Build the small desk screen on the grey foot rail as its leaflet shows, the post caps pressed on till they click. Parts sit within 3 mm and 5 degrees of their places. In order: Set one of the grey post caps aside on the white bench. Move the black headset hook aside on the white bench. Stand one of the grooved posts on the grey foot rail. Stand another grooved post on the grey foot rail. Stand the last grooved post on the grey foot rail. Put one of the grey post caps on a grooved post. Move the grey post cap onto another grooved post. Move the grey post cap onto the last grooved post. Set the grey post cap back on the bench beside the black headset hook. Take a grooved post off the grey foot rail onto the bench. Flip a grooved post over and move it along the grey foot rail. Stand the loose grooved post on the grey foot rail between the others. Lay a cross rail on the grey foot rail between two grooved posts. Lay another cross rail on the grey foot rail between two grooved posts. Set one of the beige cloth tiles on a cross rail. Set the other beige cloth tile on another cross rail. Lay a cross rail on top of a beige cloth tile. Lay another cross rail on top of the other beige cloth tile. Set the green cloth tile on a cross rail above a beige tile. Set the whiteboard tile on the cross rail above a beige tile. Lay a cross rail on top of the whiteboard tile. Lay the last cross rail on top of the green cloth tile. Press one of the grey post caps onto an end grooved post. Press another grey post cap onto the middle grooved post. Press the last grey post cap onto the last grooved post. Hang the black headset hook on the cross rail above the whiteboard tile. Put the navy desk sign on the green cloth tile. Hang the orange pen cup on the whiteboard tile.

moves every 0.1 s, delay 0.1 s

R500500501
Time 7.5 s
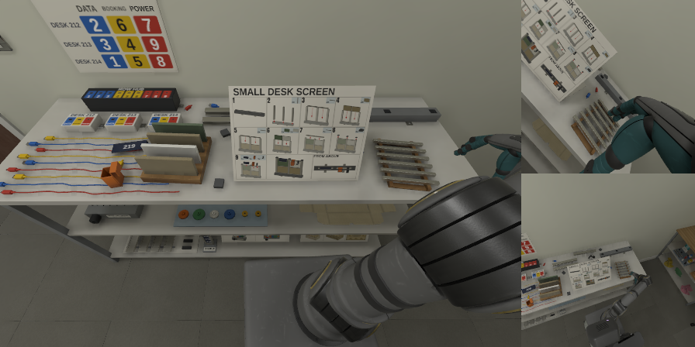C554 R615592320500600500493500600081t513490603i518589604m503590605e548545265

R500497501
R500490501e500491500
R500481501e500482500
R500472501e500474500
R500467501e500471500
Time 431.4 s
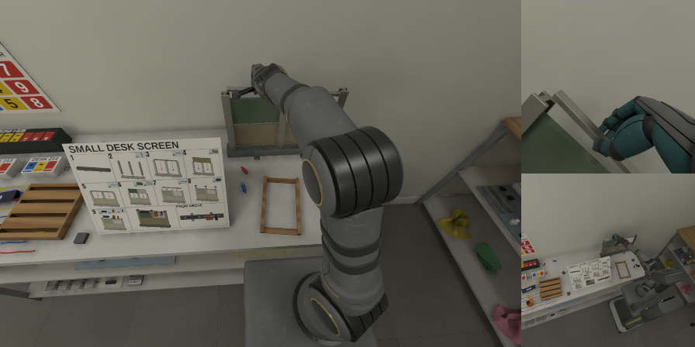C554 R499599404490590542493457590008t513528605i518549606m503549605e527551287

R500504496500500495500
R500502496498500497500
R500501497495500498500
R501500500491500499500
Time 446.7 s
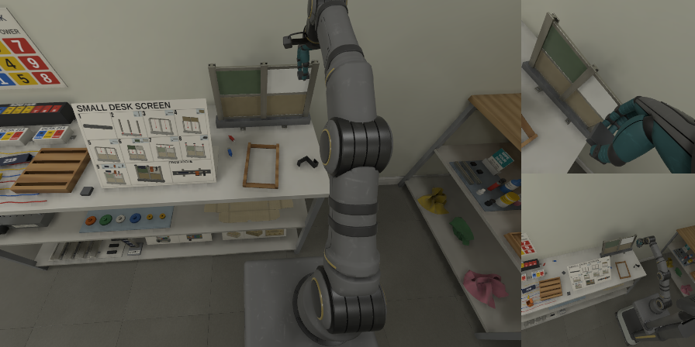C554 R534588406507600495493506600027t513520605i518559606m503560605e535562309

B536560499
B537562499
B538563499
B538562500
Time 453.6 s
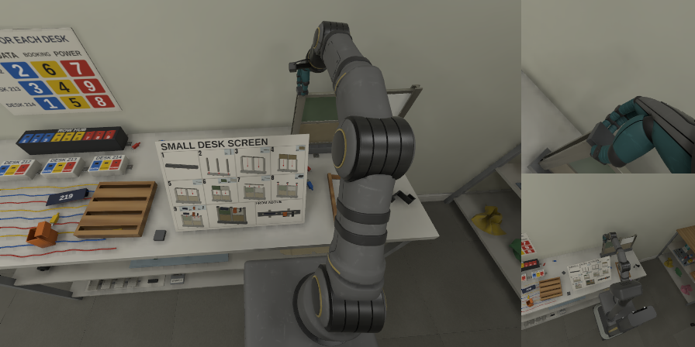C554 R535600406500600500490500599026t512520604i517559605m504559605e541557302

hold
hold
hold
hold
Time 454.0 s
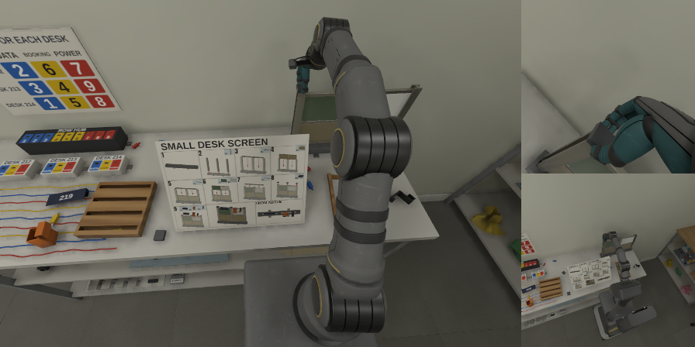C554 R535600407500600500490500599026t512520604i517559605m504559605e541558303

Rt502516496m500494498
hold
R501501498502501500500
R501504497504502501500
R501507496504503501500
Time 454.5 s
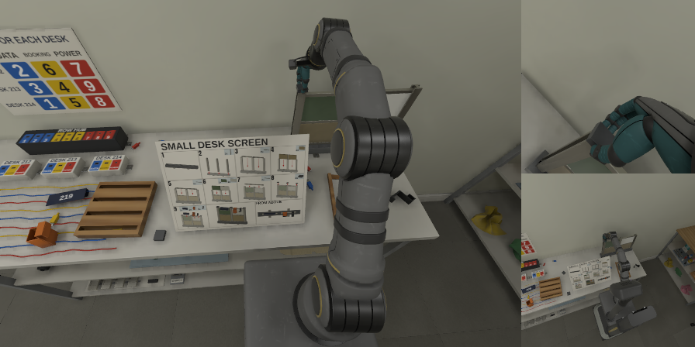C554 R535600407500600502490498600026t513521604i517559605m504559605e541557302

R501508497
R500507498
R500504500501500500500
hold
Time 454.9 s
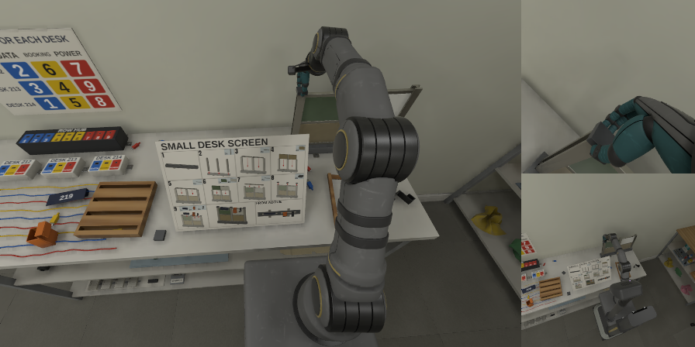C554 R535602406499600504492496600026t513521604i517559605m504559605e541556300

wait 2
Rt502512497i500492498m500495498
Rt501504499i500497499m500498499
Rt500499500i500501500m500501500
Rt500499500i500502500m500502500
Rt500498500i500502500m500502500
R501501500t500498500i500503500m500503500
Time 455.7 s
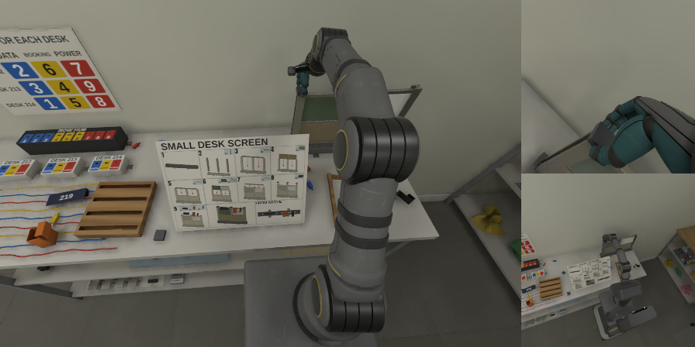C554 R535602406499600505492495600029t513519604i518561605m504561605e541556300

Rt500494500i500505500m500505500
hold
hold
hold
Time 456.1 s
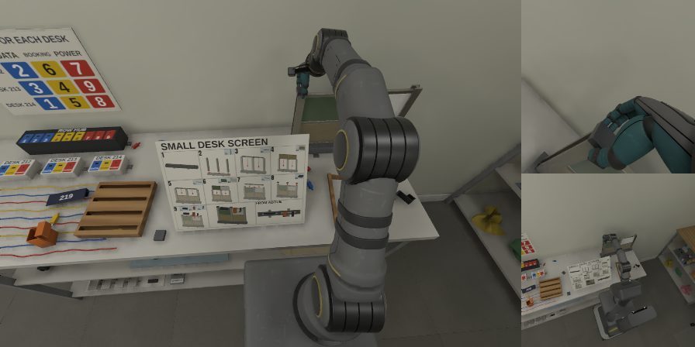C554 R535602406499600505492495600039t513514604i518565605m503565605e541556300

R500498500
R500488500
R500478499500501500500t500498500i500502500m500502500
R495470500500503500500
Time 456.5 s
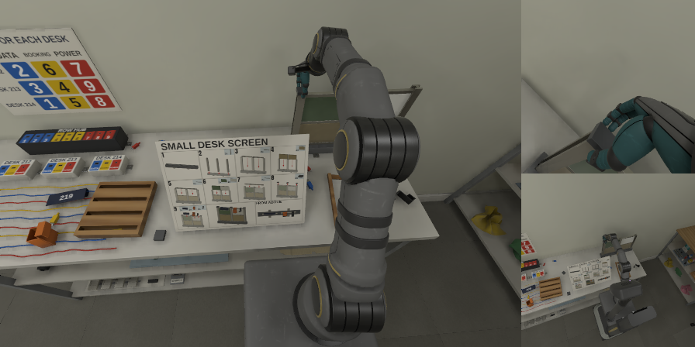C554 R535600406499600505492495600041t513512604i518566605m503566605e541556300

R489469501500507500500
R478476503499513500500
R469486503499518500500
R463499501498522500500
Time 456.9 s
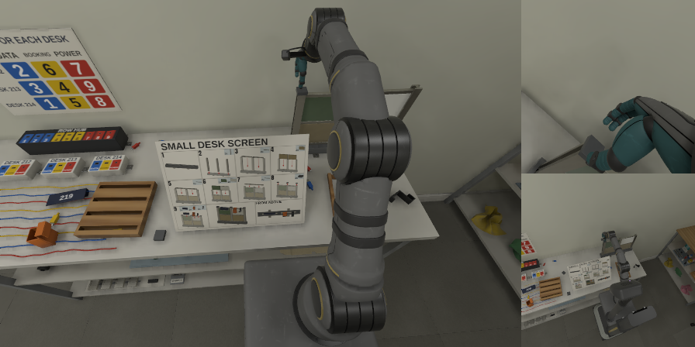C554 R530592407499600504503496600044t513511604i518567605m503568605e537557301

R459512499499523500500
R458525495499524500500
R458536493499524500500
R460545490499523501500
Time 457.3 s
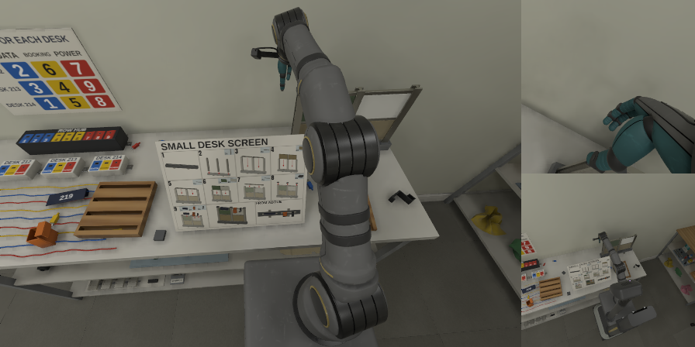C554 R517598406500600502527498596044t513511604i518567605m503568605e528559302

R463550488498522501500
R469547488499519500500
R475541489499516500500
R484527493
